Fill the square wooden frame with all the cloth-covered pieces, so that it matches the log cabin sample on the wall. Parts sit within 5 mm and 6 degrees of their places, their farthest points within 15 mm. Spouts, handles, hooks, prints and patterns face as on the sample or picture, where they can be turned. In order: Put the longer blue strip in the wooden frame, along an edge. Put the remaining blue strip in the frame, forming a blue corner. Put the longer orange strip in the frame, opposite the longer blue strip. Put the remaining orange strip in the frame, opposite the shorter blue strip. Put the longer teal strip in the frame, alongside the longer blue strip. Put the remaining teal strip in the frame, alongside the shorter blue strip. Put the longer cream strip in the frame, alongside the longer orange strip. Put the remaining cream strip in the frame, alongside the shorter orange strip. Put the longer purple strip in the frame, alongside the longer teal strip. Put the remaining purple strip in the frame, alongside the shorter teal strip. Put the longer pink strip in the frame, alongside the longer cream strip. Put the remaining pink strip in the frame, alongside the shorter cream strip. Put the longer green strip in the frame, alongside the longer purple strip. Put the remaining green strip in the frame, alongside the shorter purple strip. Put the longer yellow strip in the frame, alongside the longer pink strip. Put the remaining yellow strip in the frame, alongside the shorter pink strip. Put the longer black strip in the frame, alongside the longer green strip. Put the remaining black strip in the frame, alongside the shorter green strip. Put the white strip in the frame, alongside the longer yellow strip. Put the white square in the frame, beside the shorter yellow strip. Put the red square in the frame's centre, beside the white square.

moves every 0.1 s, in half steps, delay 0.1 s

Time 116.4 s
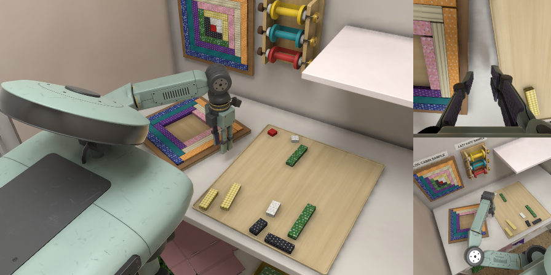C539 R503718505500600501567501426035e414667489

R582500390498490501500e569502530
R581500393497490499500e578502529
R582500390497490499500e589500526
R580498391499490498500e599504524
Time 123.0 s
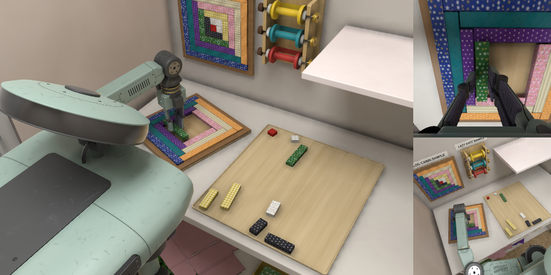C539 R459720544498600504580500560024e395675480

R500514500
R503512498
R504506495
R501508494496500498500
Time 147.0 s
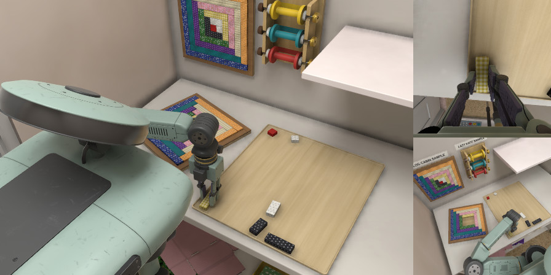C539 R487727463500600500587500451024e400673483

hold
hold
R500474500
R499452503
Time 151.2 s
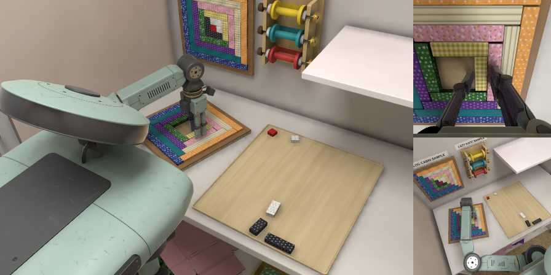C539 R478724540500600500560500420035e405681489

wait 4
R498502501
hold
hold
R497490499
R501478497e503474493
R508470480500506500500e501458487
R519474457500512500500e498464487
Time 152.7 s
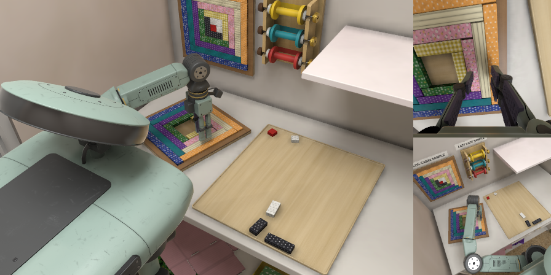C539 R487717520500600501542501409035e404673486

R558500377497538499500
R559500381500536500500
R559500379500536500500
R558500380497536499500
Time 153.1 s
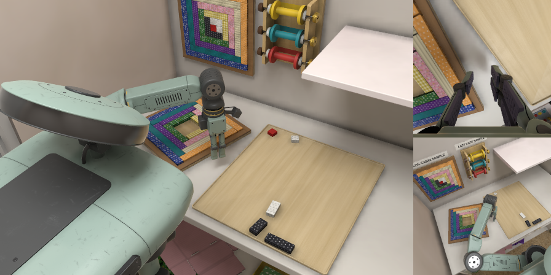C539 R498717498500600502520502402035e410671488

R556500381497536499500e559502529
R557500378497538499500e574504534
R558500380497538499500e587496530
R558500377497538499500
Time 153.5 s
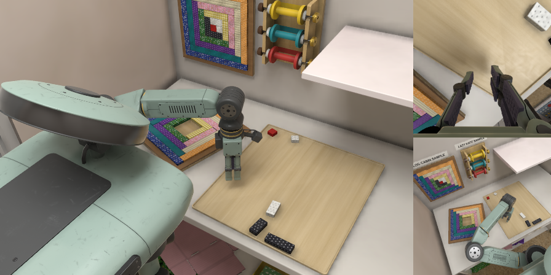C539 R509717473500600501493501400035e425669494

R558500380499536498500
R558500377499538498500e621480509
R561500377497538499500e635492506
R558500380497538499500e646510501
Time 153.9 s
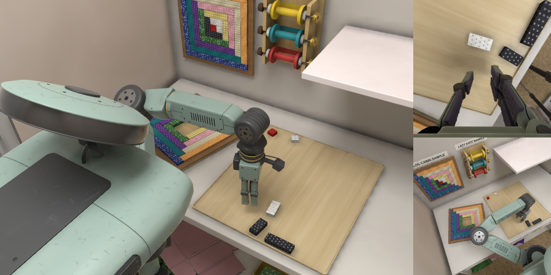C539 R521717447500600501467501406035e450665496

R553506390497534499500e642522494
R546512405499528498500e622516483
R536516429499520498500e586504480
R524518450499516498500
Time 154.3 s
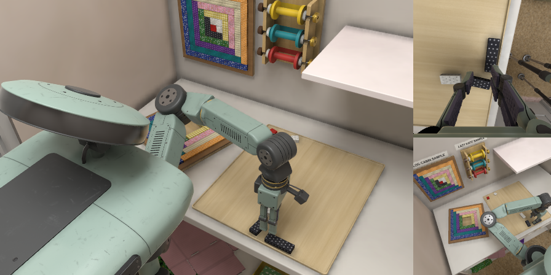C539 R531719425500600501446501416035e475667493

R511512478
hold
hold
hold
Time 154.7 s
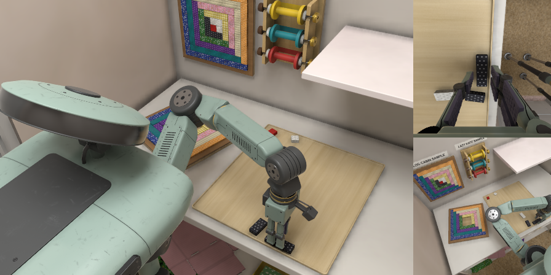C539 R533721421500600500442501419035e478667492

R501512502
R503524501
R500528500
R500522500
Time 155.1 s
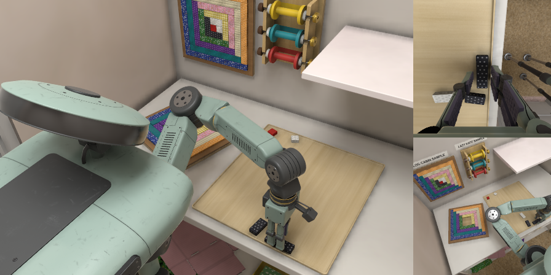C539 R534724421501600500442500419035e479669493

R500512500
hold
hold
R500500500500500500479
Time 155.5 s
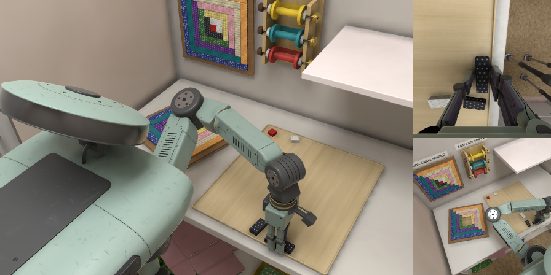C539 R534727421501600500442500419035e479669493

hold
hold
hold
hold
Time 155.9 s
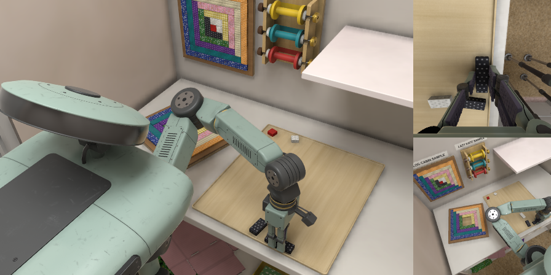C539 R534727421501600500442500419025e479669493

hold
hold
hold
R500474500
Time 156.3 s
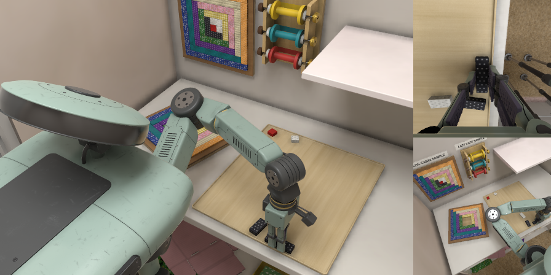C539 R534727421501600500442500419024e479669493

R498452504
R489456520
R477472540500502500500
R462486568498506501500
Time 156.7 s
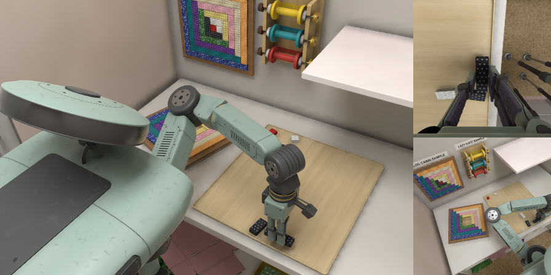C539 R532719424501600500442501419024e473668494

R450492593500506500500
R442496606500506500500
R438498611500508500500e365528516
R438502614500508500500e355510498
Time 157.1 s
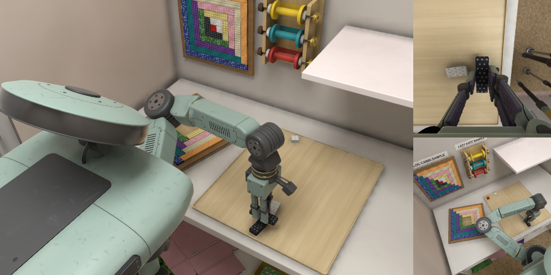C539 R520717446502600499437500422024e448676500

R438500614500508500500e360504485
R436500618500508500500e363498471
R436500618500508500500e377496463
R437500617502508499500e394490456
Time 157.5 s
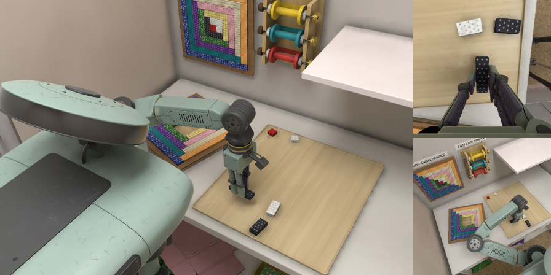C539 R508717468502600497433500425024e420677495

R439500615502508499500e414498460
R438500614500508500500e428492460
R437500617500508500500e441502468
R438500614500508500500e455502473
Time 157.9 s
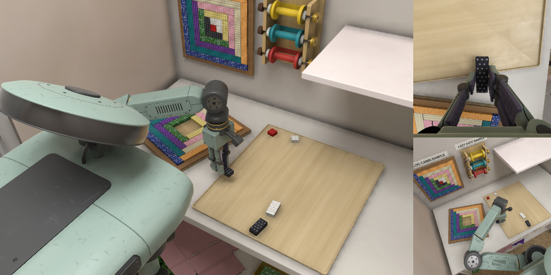C539 R495717492503600496429500430024e404676487

R437502617500508500500e466494475
R439500615502508499500e477496482
R439498615502508499500e488508494
R439500615500508500500e497504499
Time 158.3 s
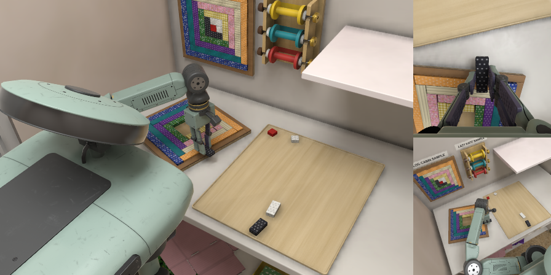C539 R481717516504600495425500434024e398677483

R439502613500506500500e507482500
R443504608502506499500e511490505
R451508595502506499500e515504511
R464514571501506502500
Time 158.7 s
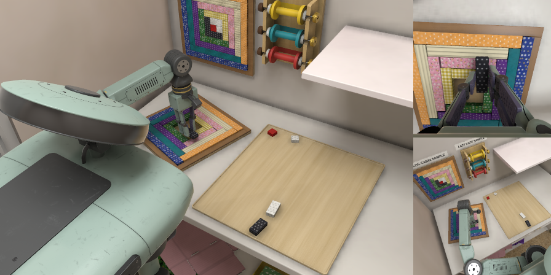C539 R469718539505600494422500438024e400677484

R479514546501504502500
R492508523
R498504508
hold
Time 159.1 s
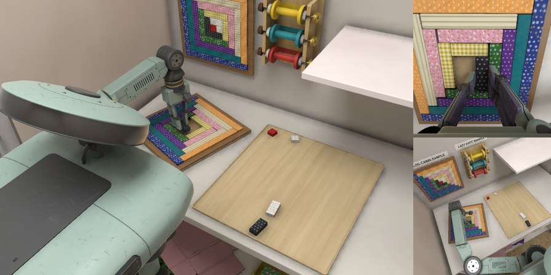C539 R464720547505600494420500440024e401678486

hold
hold
hold
R503500501
hold
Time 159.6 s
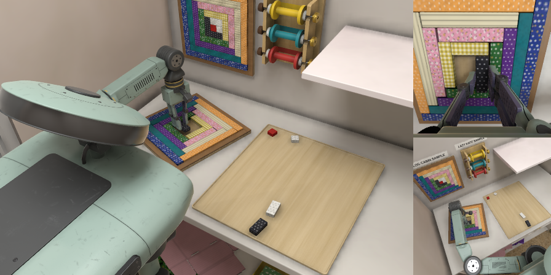C539 R465720547504600494420500440024e402678486

hold
hold
R499506498
R501514497
R497512499
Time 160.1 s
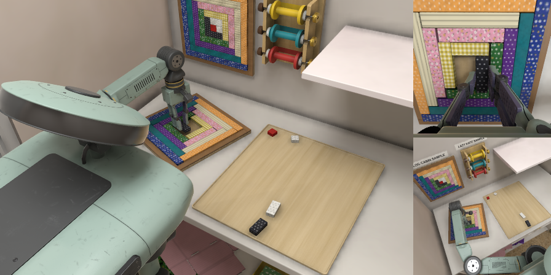C539 R465722547504600494420500440024e401679486

R497506502
R496508501505500504500
R498514497511500509500
R497510495510500508500
